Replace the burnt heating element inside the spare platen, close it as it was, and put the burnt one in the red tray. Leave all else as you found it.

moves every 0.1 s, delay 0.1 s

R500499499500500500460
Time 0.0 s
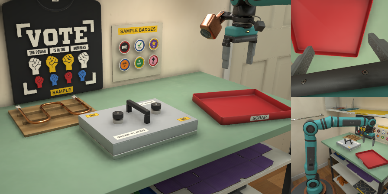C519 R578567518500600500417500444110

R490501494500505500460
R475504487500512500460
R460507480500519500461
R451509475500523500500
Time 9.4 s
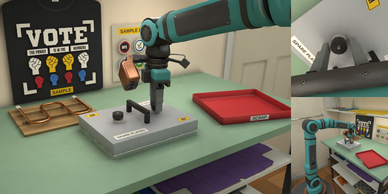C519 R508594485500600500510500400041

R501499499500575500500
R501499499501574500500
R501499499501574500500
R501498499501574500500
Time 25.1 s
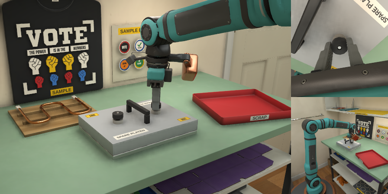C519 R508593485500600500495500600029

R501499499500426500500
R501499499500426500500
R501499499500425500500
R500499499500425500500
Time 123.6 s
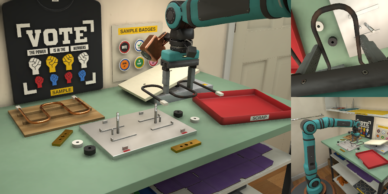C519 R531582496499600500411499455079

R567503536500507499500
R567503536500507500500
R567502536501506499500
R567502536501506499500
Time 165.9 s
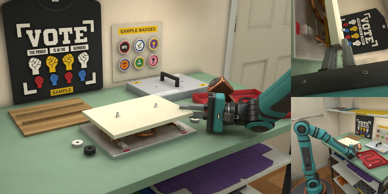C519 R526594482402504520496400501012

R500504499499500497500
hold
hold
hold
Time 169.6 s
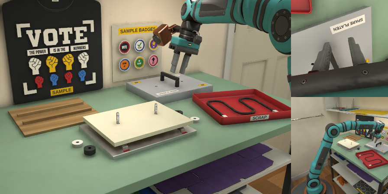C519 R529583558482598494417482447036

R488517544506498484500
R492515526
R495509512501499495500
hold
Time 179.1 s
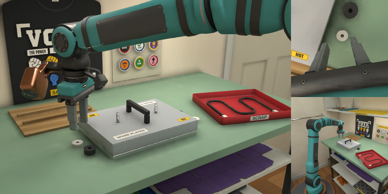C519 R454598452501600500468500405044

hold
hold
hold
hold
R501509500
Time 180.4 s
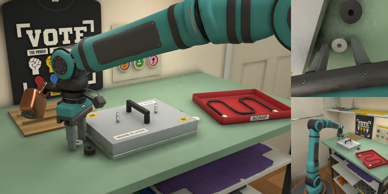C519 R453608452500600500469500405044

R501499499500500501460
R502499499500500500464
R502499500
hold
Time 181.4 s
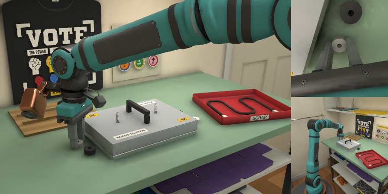C519 R454605452500600500469500405027

R519452509500484501500
R525462512500478500500
R530470516500475499500
R535477518500474499500
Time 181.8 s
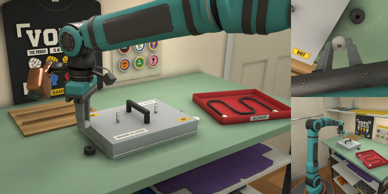C519 R460592455499600500487500401027

R538482519500473500500
R540486520500473500500
R540489520500473500500
R538492520501475500500
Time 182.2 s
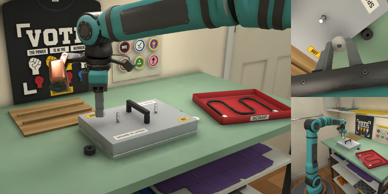C519 R471588461499600500516500401027

R534496517500478500500
R525498512500484499500
R515499507
hold
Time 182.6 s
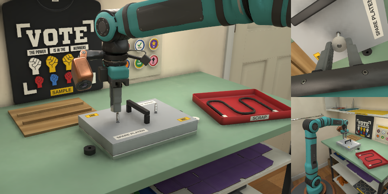C519 R480587466500600500535500406027

hold
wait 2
R500501499
R500504499
R500508500
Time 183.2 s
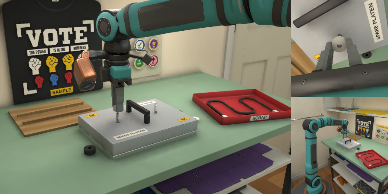C519 R480587466500600500536499407027

R500512500
R500518500501500501500
R501523500
R501521500
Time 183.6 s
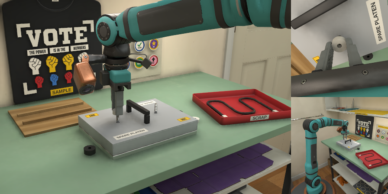C519 R480591466500600500536500407027

R501515500
R501508499
hold
hold
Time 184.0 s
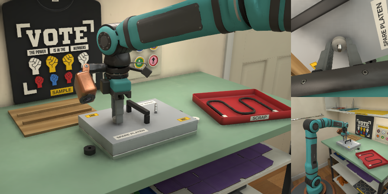C519 R480597466500600500536500407027

hold
R501499500500500500517
hold
hold
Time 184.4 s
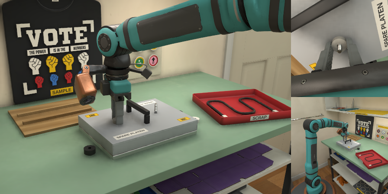C519 R480597466500600500536500407044

hold
R500489498
R498471495500498500500
R493460487500493500500
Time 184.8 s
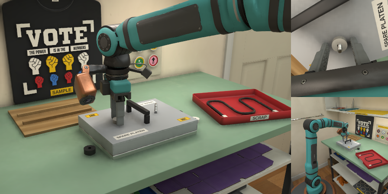C519 R479595466500600500536500407044

R486460474500486500500
R478474463500479500503
R473494455500475500500
R471512453500474500500
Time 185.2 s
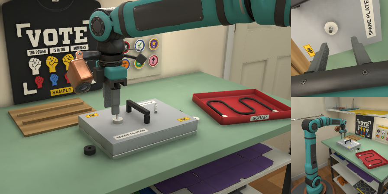C519 R474585457500600501552501415047

R471527454500473500500
R475535459499475500500
R480538467499478500500
R487532477499484501500
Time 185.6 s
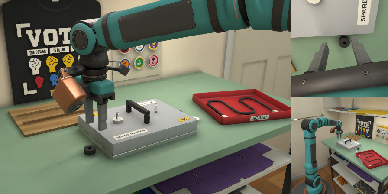C519 R465595444500600501573500432047

R493520486
R498509494500496501500
hold
hold
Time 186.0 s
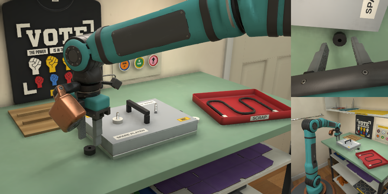C519 R464600441500600500578500438047

hold
hold
R500509499500501500500
R500518499500502500500
R500524499
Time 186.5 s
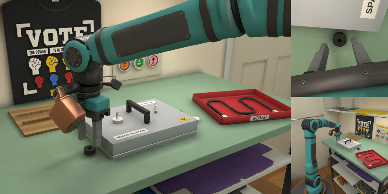C519 R463602440500600500578500437047

R501521499
R501514499
hold
R501502500
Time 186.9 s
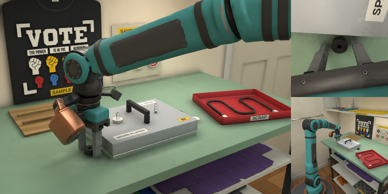C519 R463608440500600500577500437047

hold
R501499500500500500460
R501499500500500500460
R501499500500500500460
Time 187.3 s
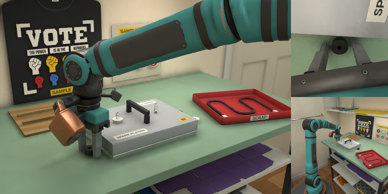C519 R463608440500600500577500437029

R501499500500500500471
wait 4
R503481502500499500500
R504465504500496500500
R508452509500490501500
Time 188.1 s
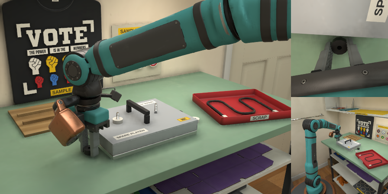C519 R463607441500600500578500437029

R511452513500483501500
R515458520500477500500
R519464526500474500500
R522471532500473499500
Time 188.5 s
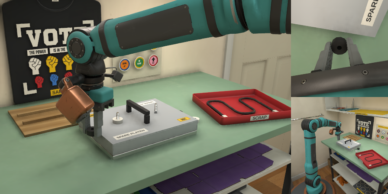C519 R466593445499600500587501451029

R524477535500473500500
R525483537501473500500
R526489538501474500500
R525496536501476500500
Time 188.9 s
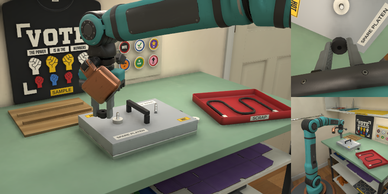C519 R473586455499600500598501478029

R523502533500479499500
R517504523500485499500
R510502513
R505500505
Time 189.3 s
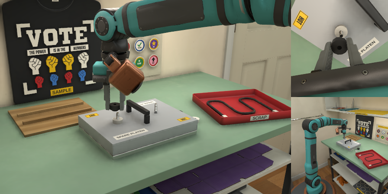C519 R479587465500600499600500500029

hold
hold
hold
R501501500
R501504500
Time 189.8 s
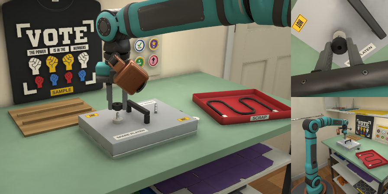C519 R480587466500600500600500501029

R501508500500500501500
R501511500
R501510499
R501509499
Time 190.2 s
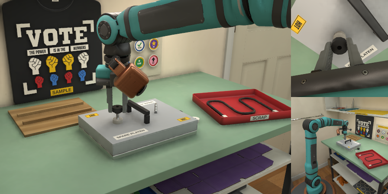C519 R480590466500600500600500501029

R501508499
R501507500
hold
hold
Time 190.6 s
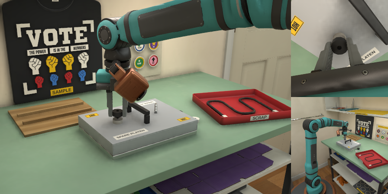C519 R480593466500600500600500501029

hold
R500499500500522500500
R500500500500544500500
R500500500500564500500
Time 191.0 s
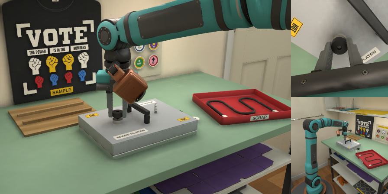C519 R480593466500600500599500486029

R501500500500572500500
R501500500500575500500
R501500500500575500500
R501500499500576500500
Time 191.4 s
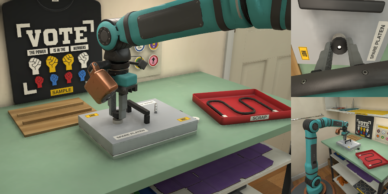C519 R480593466500600500562500421029

R501500499500576500500
R501500499500576500500
R501500499500576500500
R501500499500576501500
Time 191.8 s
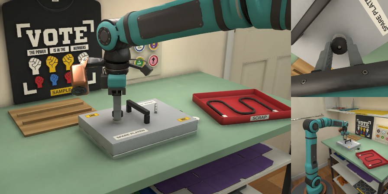C519 R480593466500600500487500401029

R501500499500576501500
R501500499500576501500
R501500499500576501500
R501500499500577501500
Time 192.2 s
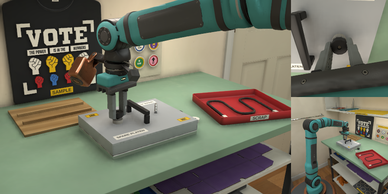C519 R480593466500600500420500440029

R501500499500577501500
R501500499500577501500
R501500499500576501500
R501500499500576501500
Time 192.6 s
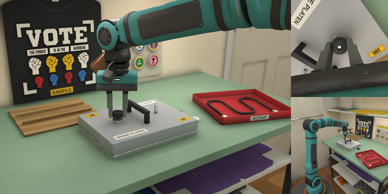C519 R480593466500600500401500516029

R500500499500576501500
R500500499500576501500
R500500499500576501500
R500500499500576501500
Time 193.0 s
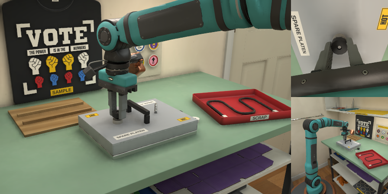C519 R480593466500600500442500581029

R500500499500576501500
R500500499500576501500
R500500499500573501500
R500499499500554501500
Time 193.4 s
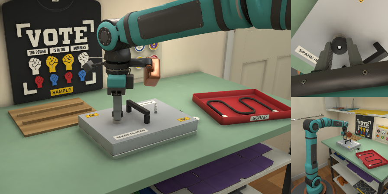C519 R480593466500600500517500598029

R500499499500533501500
hold
hold
hold
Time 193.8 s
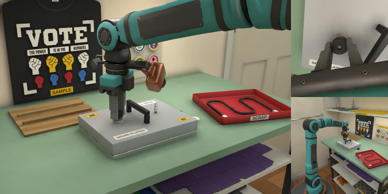C519 R480593466500600500544500590029

hold
R500499499500478500512
R500499499500456500500
R500499499500437500500
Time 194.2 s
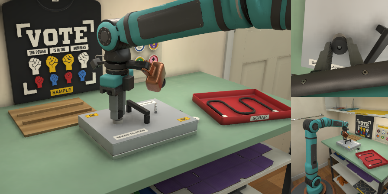C519 R480593466500600500530500595041

R501499500501429501500
R501499500501427501500
R501499500501426501500
R501499499501425500500
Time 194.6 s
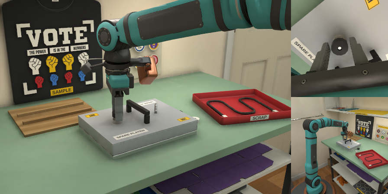C519 R480593466500600500457500590041

R501499499500425500500
R501498499500425500500
R501498500500426500500
R501498500501426500500
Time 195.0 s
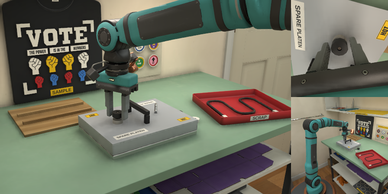C519 R480593466500600500406500533041

R501499500501426501500
R501499499500426501500
R501499500500426500500
R501499500500426500500
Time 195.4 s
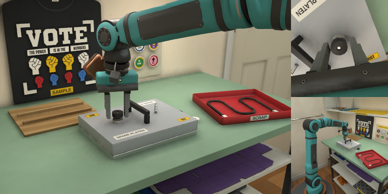C519 R480593466500600500410500457041

R501499500500425500500
R501498499500425500500
R502498499500426500500
R501498499500426500500
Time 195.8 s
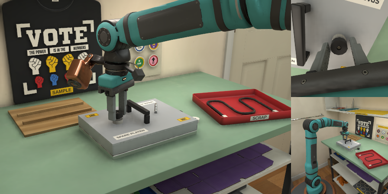C519 R480593466500600500467500405041

R501499500500426500500
R501499500500426500500
R501499500500426500500
R501499500500426500500
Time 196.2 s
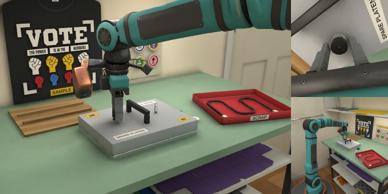C519 R480593466500600501543501410041

R501499500500425500500
R501499500500425500500
R501499499500425499500
R501499499500426499500
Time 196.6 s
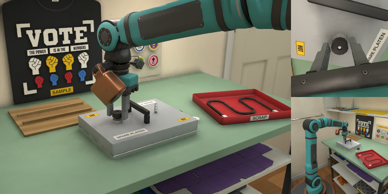C519 R480593466499600500595501467041

R501499499500430499500
R501498500500448500500
R501498500500469500500
hold
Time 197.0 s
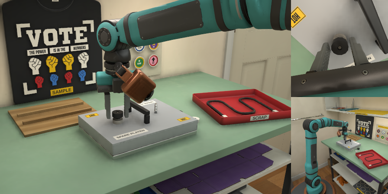C519 R480593466500600500596500528041

R501499499501499500460
R501499499500521500500
R501499499500543500500
R501499499500561500500
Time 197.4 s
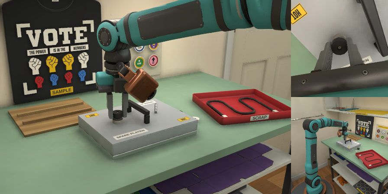C519 R480593466500600500599500517029

R501499499500570500500
R501499499500573501500
R501499499500574501500
R501499499500575501500
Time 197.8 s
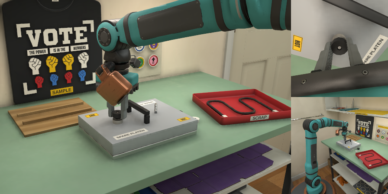C519 R480593466500600500584500445029

R501499499500575501500
R501499499500575501500
R501499499500574501500
R501499499500574501500
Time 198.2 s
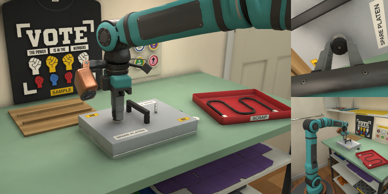C519 R480593466500600500520500402029

R501499499500574501500
R501499499500574501500
R501499499500575501500
R501499499500575501500
